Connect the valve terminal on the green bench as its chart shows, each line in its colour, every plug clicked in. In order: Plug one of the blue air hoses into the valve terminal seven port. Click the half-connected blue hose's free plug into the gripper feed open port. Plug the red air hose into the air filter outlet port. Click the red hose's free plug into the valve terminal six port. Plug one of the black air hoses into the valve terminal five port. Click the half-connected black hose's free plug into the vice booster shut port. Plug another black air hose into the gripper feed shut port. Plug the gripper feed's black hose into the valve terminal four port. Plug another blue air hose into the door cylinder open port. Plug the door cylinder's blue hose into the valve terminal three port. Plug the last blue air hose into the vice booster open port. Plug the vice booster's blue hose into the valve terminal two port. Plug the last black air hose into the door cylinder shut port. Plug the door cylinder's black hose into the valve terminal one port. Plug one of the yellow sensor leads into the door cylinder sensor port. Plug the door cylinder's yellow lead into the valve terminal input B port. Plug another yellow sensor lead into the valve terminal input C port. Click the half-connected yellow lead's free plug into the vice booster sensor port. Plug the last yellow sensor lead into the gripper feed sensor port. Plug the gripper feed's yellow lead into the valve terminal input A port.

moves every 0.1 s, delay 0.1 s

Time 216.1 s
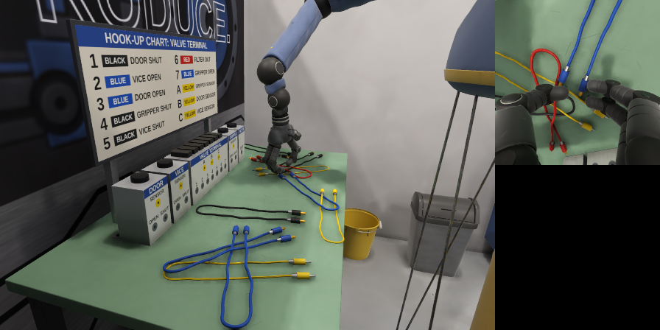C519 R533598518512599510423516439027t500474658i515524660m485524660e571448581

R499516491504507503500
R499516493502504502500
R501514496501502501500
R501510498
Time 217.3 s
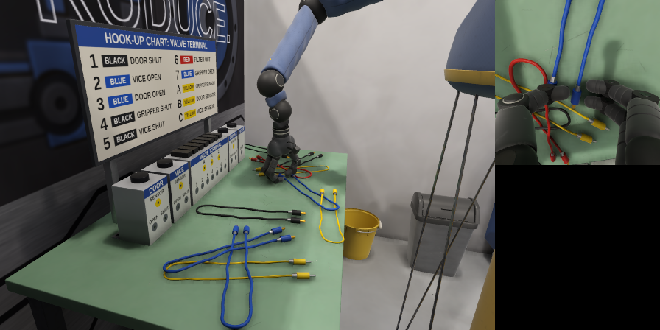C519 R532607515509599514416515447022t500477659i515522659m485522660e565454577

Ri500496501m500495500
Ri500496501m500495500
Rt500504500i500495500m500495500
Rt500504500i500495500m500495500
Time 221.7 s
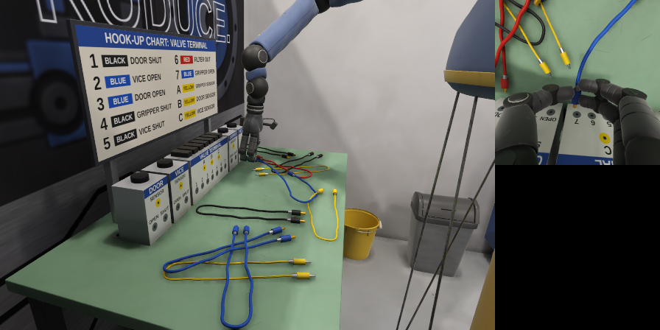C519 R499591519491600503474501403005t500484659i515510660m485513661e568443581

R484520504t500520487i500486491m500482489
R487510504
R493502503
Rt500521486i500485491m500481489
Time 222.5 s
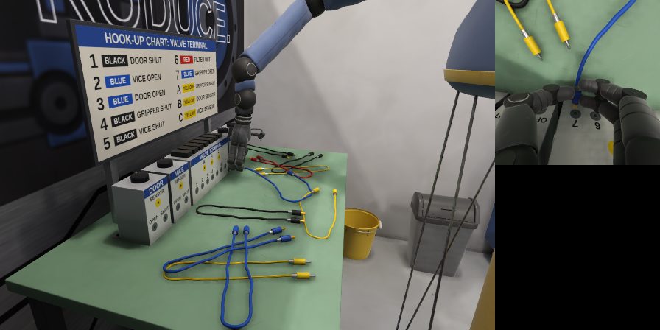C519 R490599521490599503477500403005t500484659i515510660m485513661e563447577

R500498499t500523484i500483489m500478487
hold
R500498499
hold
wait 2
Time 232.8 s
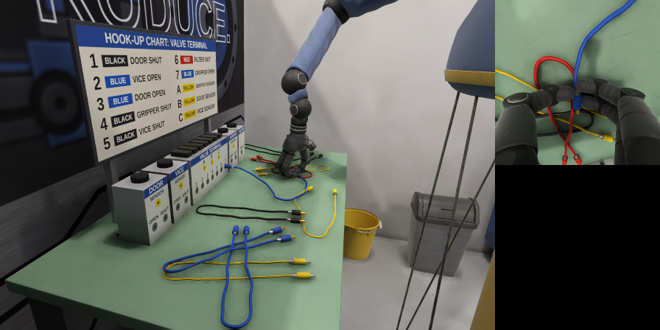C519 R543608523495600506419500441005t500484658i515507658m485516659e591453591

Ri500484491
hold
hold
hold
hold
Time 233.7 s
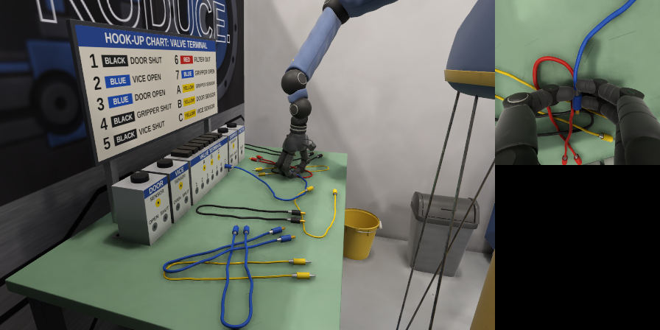C519 R543608523496600506419500441004t500484658i515506658m485516659e591453591

R501479499t500520487i500486492m500483492
R501471499t500517490i500488494m500486494
R501468499t500515491i500489494m500487494
R501472499t500518489i500487493m500485493
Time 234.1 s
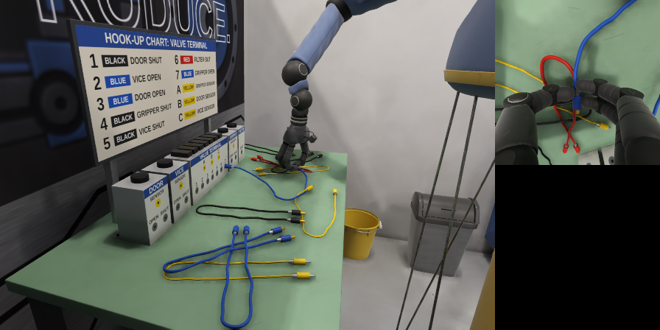C519 R543599523495600506419499441004t500484658i515506659m485516659e595450593

R501483499t500520487i500486491m500483491
Rt500522486i500484490m500481490
Rt500519488i500486492m500483492
Rt500515491i500489494m500486494
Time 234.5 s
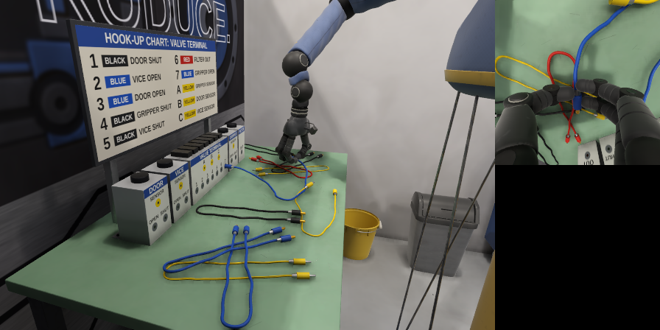C519 R543593523495600506419500441004t500485658i515506659m485516659e598448594

hold
hold
R502498498
Re500498500
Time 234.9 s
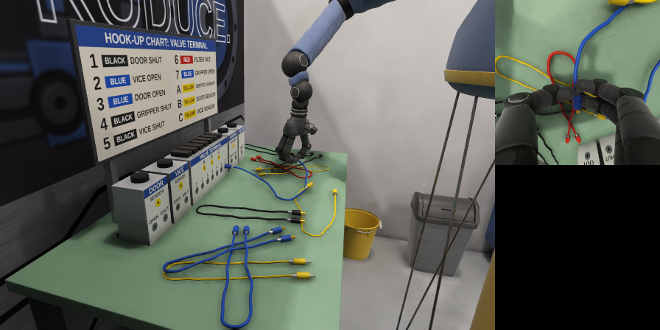C519 R543593523495600506419500441004t500484658i515506659m485516660e598448594

R502499499
hold
R502499499
hold
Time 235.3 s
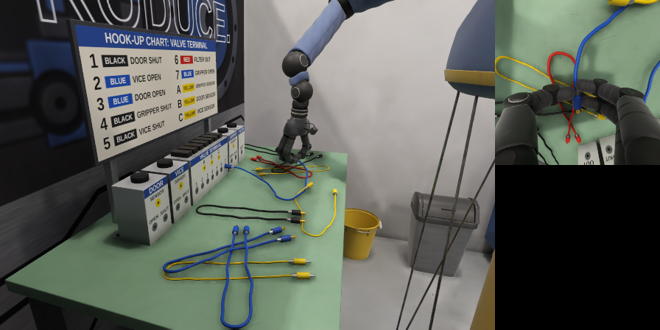C519 R543593523495600506419500441004t500484658i515506659m485516660e597447594

hold
hold
hold
hold
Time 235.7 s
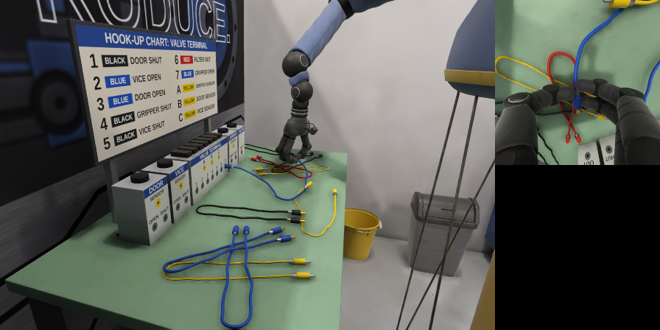C519 R543593523495600506419500441004t500484658i515506659m485516660e597447594

hold
hold
hold
hold
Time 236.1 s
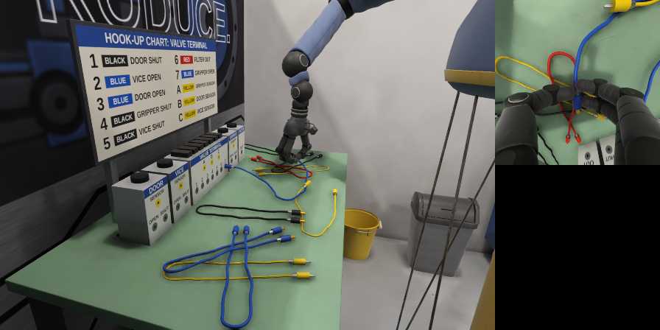C519 R543593523495600506419500441004t500484658i515506659m485516660e597447594

hold
hold
hold
hold
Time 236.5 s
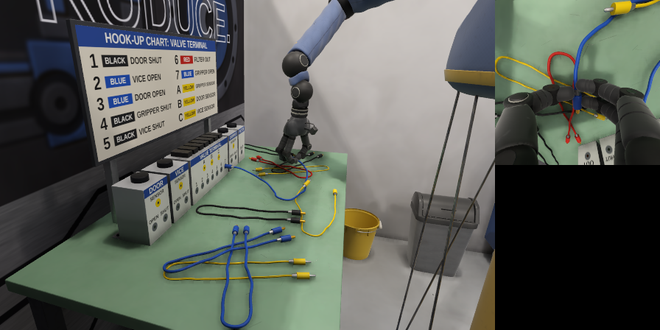C519 R543593523495600506419500441004t500484658i515506659m485516660e597447594

hold
R492493501500497500500
R480488504499493499500
R464484509499487499500
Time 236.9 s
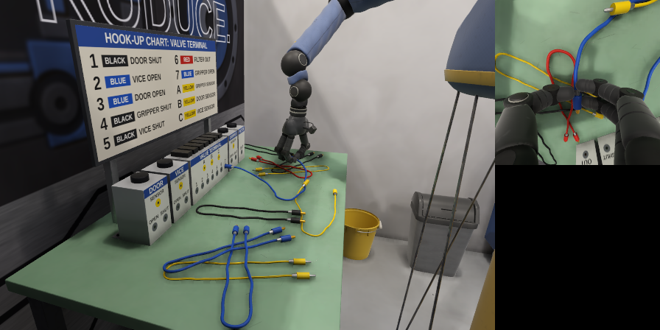C519 R541592524495600506421500439004t500484658i515506659m485516660e597447594

R451483512499481499500e486493495
R441487515499476498500t500517490i500488493m500485493e475491491
R436495516499474498500t500519488i500486492m500483492
R439507515499478498500t500521486i500484490m500481490
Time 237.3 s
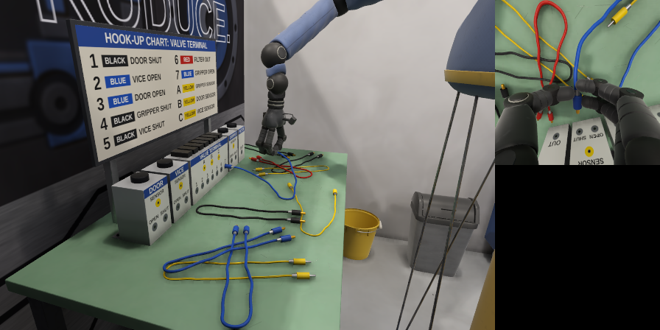C519 R523587529496600503438500421004t500484658i515506659m485516660e591444592

R449517513500484499500
R465526510501492500500t500522485i500484490m500480489
R479529507e477514486
R486522504e484509490
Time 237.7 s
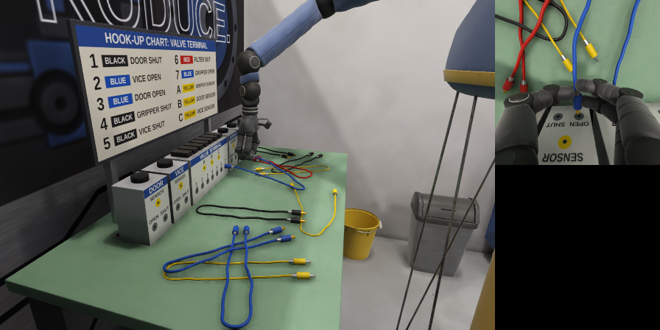C519 R499596535499600501459500409003t500485658i515505659m485516660e576447585

R489511503500500501500
R493503502
Rt500520487i500485491m500481491
Rt500517489i500488493m500484492
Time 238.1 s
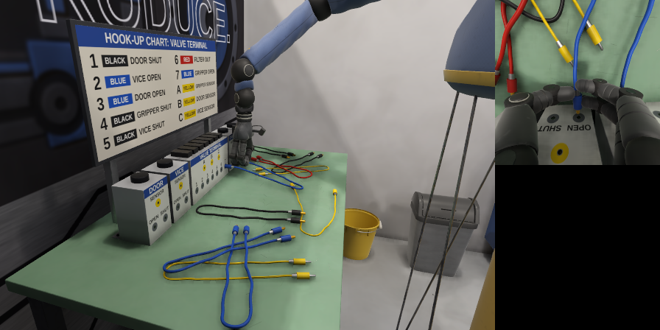C519 R495601537498600501459500409003t500485658i515505659m485516660e571449582

R502498499t500516491i500489494m500485493
hold
Rt500516490
hold
R499496498500500501500
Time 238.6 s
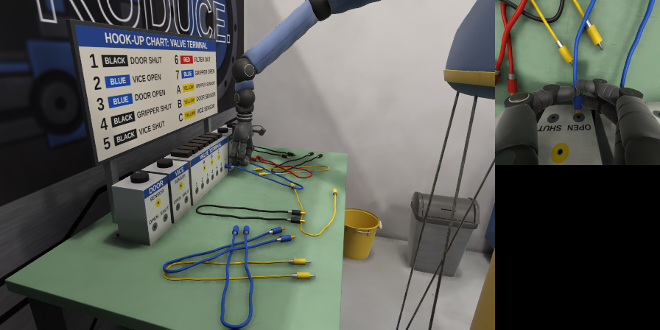C519 R495601537498600501459500409004t500485659i515506659m485516660e571449582

R498494498501501501500
R498495499
R498498499
R498500500
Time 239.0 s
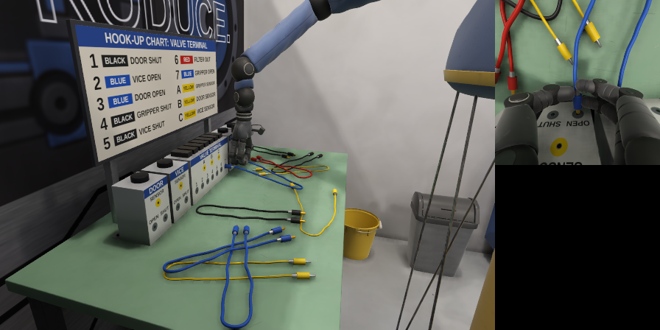C519 R494600537497600502458500409004t500485659i515506659m485516660e571449582

R498500500
R498499501
R498498501
R497498501
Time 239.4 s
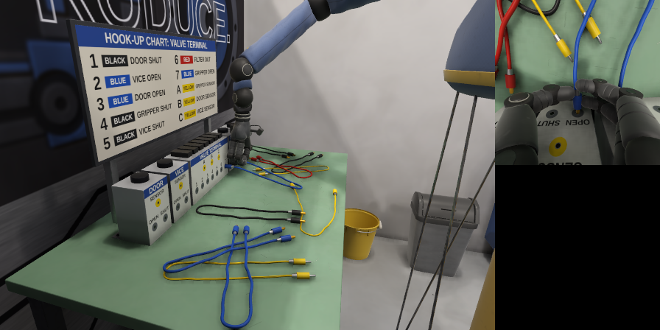C519 R492600537497600502458500409004t500485659i515506659m485516660e570449581

R496498501
Rt500517489i500488493m500484492
Rt500519487i500486491m500482491
Rt500521485i500485490m500481489
Rt500522485i500484490m500480489
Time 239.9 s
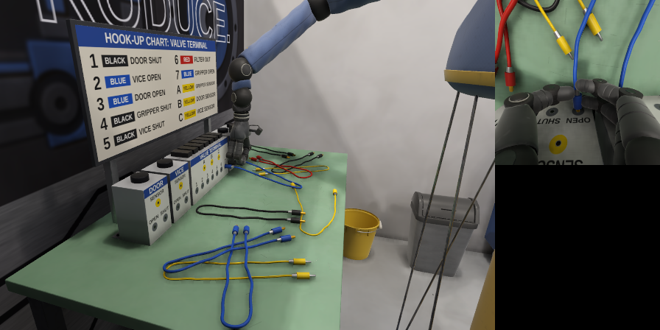C519 R492600538497600502458500409004t500485659i515505659m485516660e570449581

R498498500
R495498500
R493498501
R492498501
R491497502
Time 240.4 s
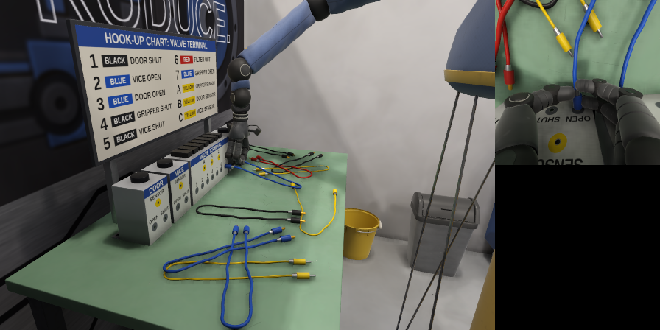C519 R491601538497600502458500409003t500485659i515505659m485516660e569450580

R490497502
R490498502
hold
hold
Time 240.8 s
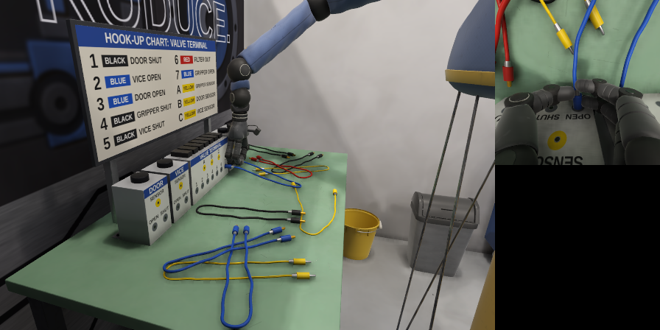C519 R489601538496600502460500408003t500485659i515505659m485516660e569450580

R496497500
R500497498
hold
hold
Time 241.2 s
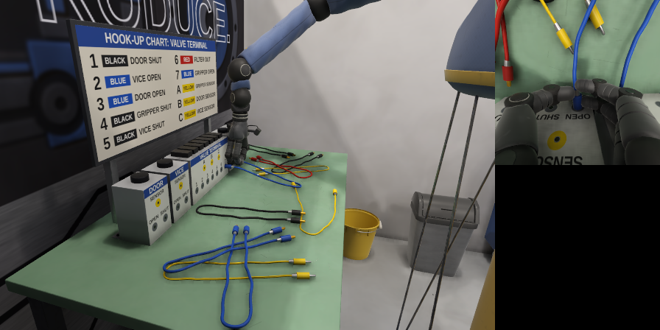C519 R489601538496600502460500408003t500485659i515505659m485516660e569450580

hold
Rt500515490i500493494m500487493
Rt500500497i500508499m500499497
Rt500490502i500516501m500507500
Rt500488502i500518502m500508500
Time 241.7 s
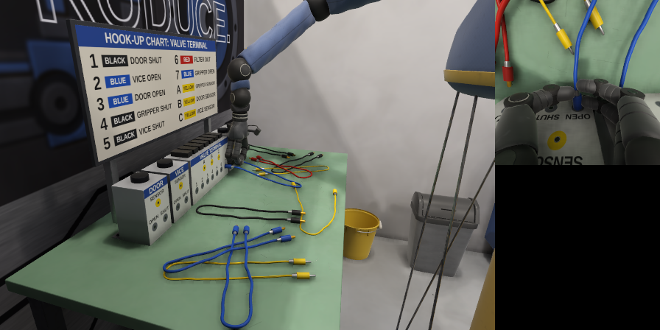C519 R490600538496600502460500408004t500485658i515507659m485516660e569450581

Rt500489502i500515502m500509500
Rt500496499i500507500m500508500
hold
Rt500501499i500499500m500505501
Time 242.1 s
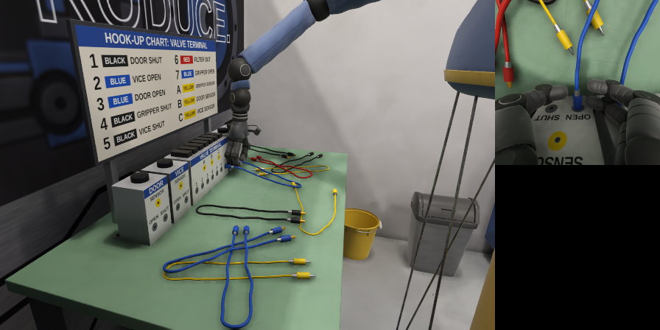C519 R490600538496600502460500409029t500473659i515525660m485524659e569450580

Rt500501500
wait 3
Rm500501501
R499495499
R501486498m500501500
R506476499499502499500e506488505
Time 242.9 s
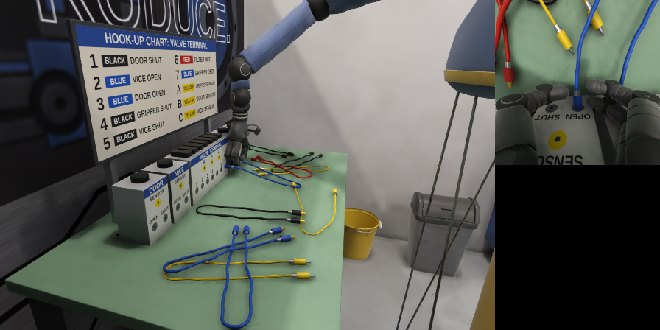C519 R490600538496600502460500408028t500474659i515524660m485526661e569450581

R517469507498506500500m500500499e523485515
R528469519496510501500m500499500
R536480538494516501500m500498500
R538491553493522502500m500498500
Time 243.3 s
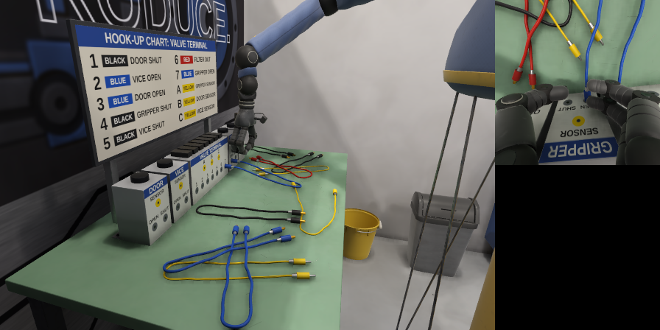C519 R496590542496600499453497412028t500474659i515524660m485526660e580444587

R535500559493523503500
R530504556493521504500
R523510545495515503500
R518515532498509502500
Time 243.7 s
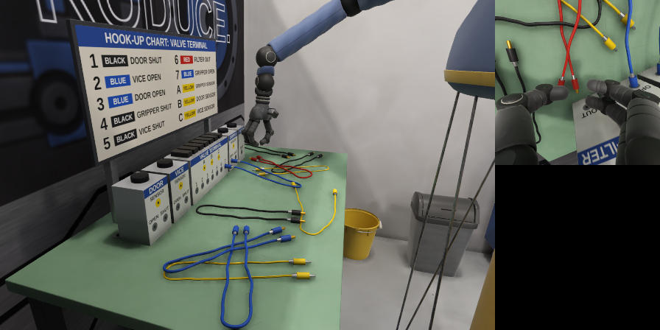C519 R510589564490599492429487431027t500474659i515524660m485525660e606443597

R510518516
R505516506500501501500e495502499
R502509500
hold
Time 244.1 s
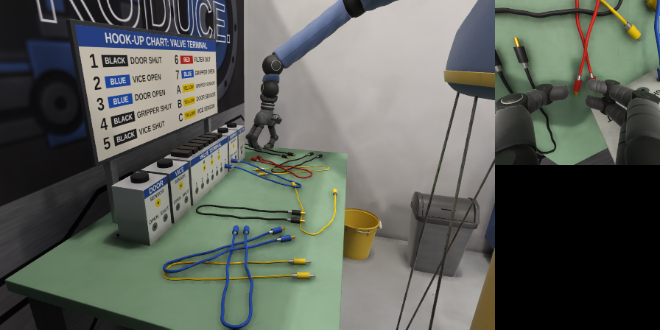C519 R514597573488599490424484437027t500474659i515524660m485524660e611444598

hold
hold
R502488496500499499500t500503500i500497500m500496500
R504479491501496498500t500505498i500496499m500496499
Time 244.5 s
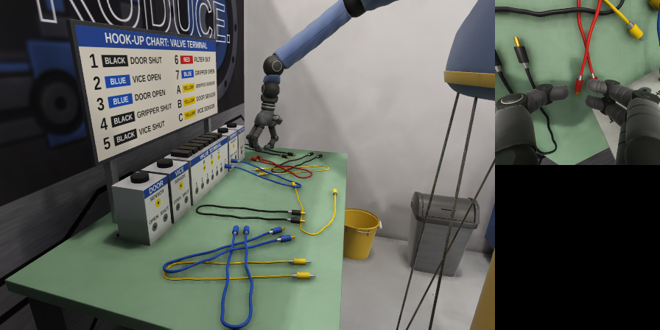C519 R515597573488599490424484437027t500474659i515524660m485524660e611444598

R511477478505487495500t500503500i500498500m500497500
R517484467508478493500t500505497i500495498m500496498
R515500466508478493500t500500501i500500501m500500501
R513515474507484494500t500503499i500496499m500496499
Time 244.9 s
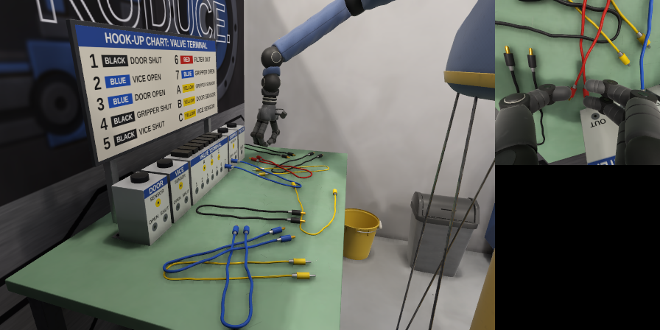C519 R520590564495600496438494421018t500479657i515520659m485520659e610443598

R508522485504492497500t500498502i500502501m500501501
R503518495t500498501
R502509499
R502501499500500500500
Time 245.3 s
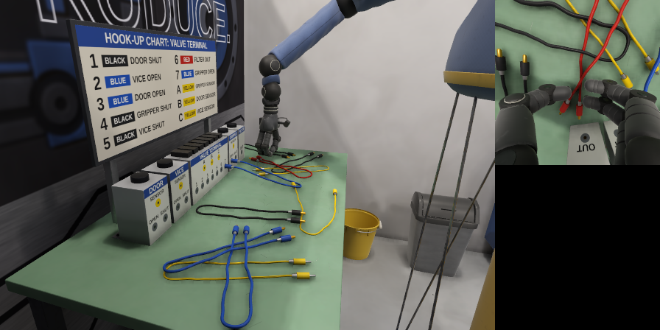C519 R522598559500600500447500415019t500478659i515520660m485520660e602445596

hold
hold
hold
hold
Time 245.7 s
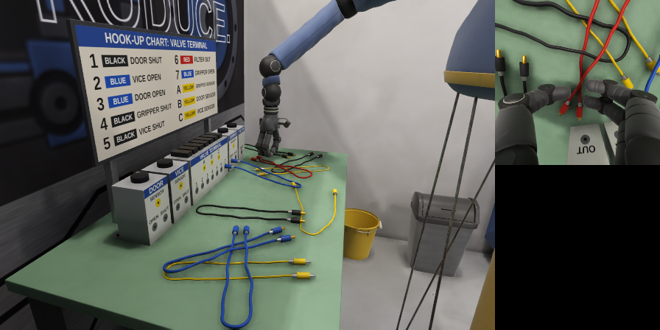C519 R522598559500600500447500415020t500478659i515521660m485520660e601446595

R500499500
hold
hold
hold
R500504498500506500500
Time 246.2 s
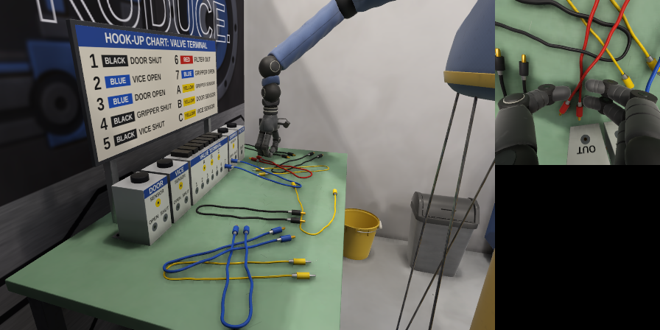C519 R522598559500600500447500415020t500478659i515521660m485520660e601446595

R500510497500512500500
R500516496500512500500e487505495
R500517497500508500500
R500515498500505500500
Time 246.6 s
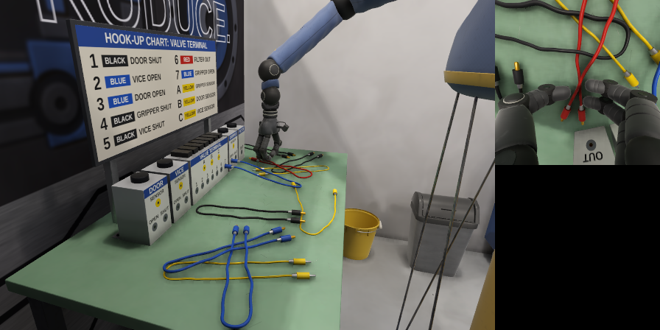C519 R522602559500600500438500422020t500478659i515521660m485520660e598447594

R502512499
R502505499500500501500
hold
hold
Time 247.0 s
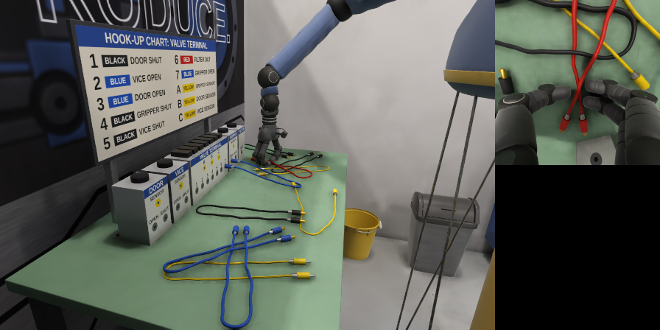C519 R521608558500600500433500425020t500478659i515521660m485520660e595449593

Rt500505500i500496500m500496500
Ri500495500m500495500
Rt500505500
Rt500504500i500495500m500495500
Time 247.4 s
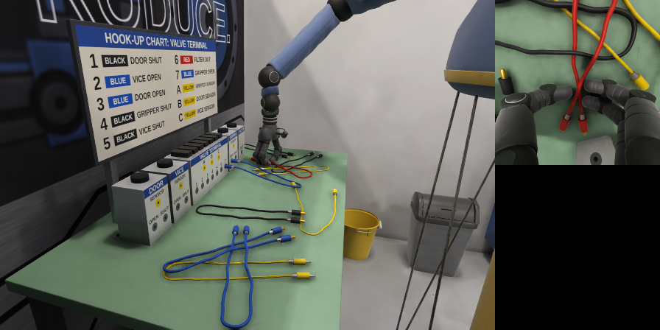C519 R521608558500600500434500425014t500481658i515518660m485518660e596449593

Ri500496500m500495500
Rt500503500i500496500m500495500
Rt500503500i500495500m500495500
Rt500504500m500495500
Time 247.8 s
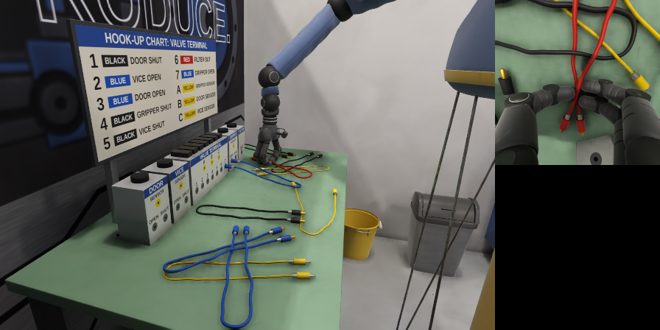C519 R521608558500600500434500425007t500484659i515514660m485513660e596449593

Rt500504500i500495500m500495500
Rt500501500i500495500m500495500
Rt500500499i500495500m500494500
Ri500494499m500499499
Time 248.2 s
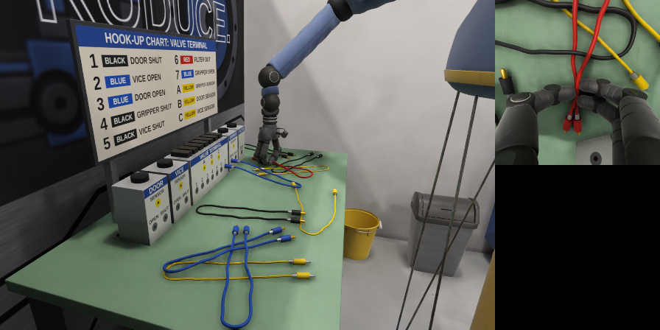C519 R521608558500600500434500425001t500486659i515510661m485510661e596449593

R501500500i500494499
Ri500499499m500498499
Rt500510495i500494496m500491496
Rt500517490i500488492m500485492
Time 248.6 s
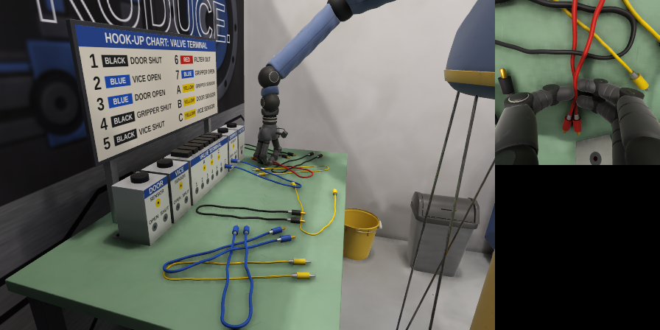C519 R521608558500600500434500425001t500484659i515507661m485509661e596449593

Rt500523485i500483489m500481488
Ri500483489
Ri500483489
Rm500481488
